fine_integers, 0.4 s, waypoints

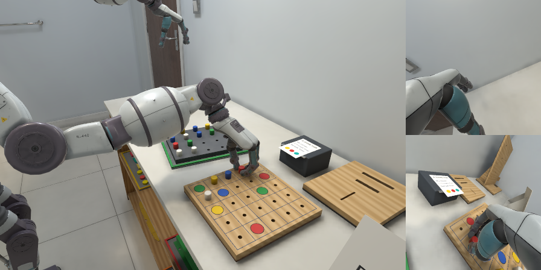R 678 -635 46, 0 0 -100, 19 -98 0, 9, tips 21 43 152, 33 72 154, 8 73 154. L 878 -2 341, 0 0 -100, -100 0 0, 119, tips 22 14 152, 30 -130 154, 6 -130 154. Camera 174 -1078 512, 55 69 -47, 77 -64 -3
67803,-63518,4558,-31234,-2954,-78,891,2098,4311,15218,3312,7183,15354,834,7299,15423,87801,-215,34084,22214,-22209,2,11900,2152,1353,15194,2991,-12968,15357,581,-13019,15446

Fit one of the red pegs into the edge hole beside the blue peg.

67840,-63460,4271,-31214,-3012,-29,1106,2142,4252,15221,3352,7240,15356,871,7342,15425,87890,-269,33999,22211,-22211,-15,11900,2152,1353,15194,2991,-12968,15357,581,-13019,15446
